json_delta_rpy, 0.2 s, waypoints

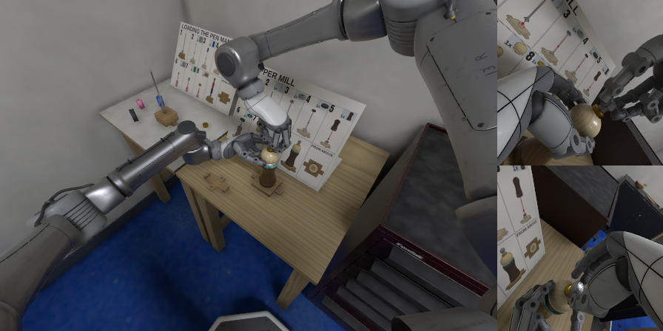R 569 -120 197, 0 1 -100, -69 -72 -1, 22, tips 15 32 134, 26 70 136, 7 70 135, -11 43 71. L 573 -114 144, -66 -75 -2, -75 66 0, 47, tips 13 -19 134, 25 -82 135, 7 -82 135, -11 -47 60. Base. Camera 134 -8 624, 64 -7 -76, -11 -99 0

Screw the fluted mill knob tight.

{"right": {"rotation": {"roll": -1.0, "pitch": -0.1, "yaw": 50.0}, "thumb": {"thumb_x": -0.5, "thumb_y": 0.2, "thumb_z": 0.0}, "index": {"index_x": -0.3, "index_y": 0.1, "index_z": -0.1}, "middle": {"middle_x": -1.0, "middle_y": 1.2, "middle_z": -0.2}, "ring": {"ring_x": 0.0, "ring_y": 0.3, "ring_z": -0.7}}, "left": {"position": {"x": 0.4, "y": -0.5, "z": -0.1}, "rotation": {"roll": 0.2, "pitch": -0.2, "yaw": -0.2}, "grip": 0.32, "thumb": {"thumb_x": 4.9, "thumb_y": -21.8, "thumb_z": -4.6}, "index": {"index_x": -0.5, "index_y": 10.2, "index_z": -1.8}, "middle": {"middle_x": -0.4, "middle_y": 12.8, "middle_z": -3.4}, "ring": {"ring_x": 0.0, "ring_y": -0.1, "ring_z": 0.0}}, "base": {"forward": -0.3, "left": -0.6, "turn_left": 0.1}}
